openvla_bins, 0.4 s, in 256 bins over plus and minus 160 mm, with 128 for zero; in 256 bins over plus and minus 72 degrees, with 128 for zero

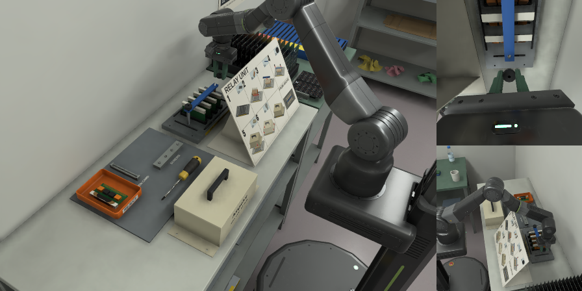R 6 -277 1506, -5 73 68, -89 -35 31, 25. Base. Camera 934, 5 -74 -68

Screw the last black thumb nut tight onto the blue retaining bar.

122 136 110 131 81 84 0 128 128 128
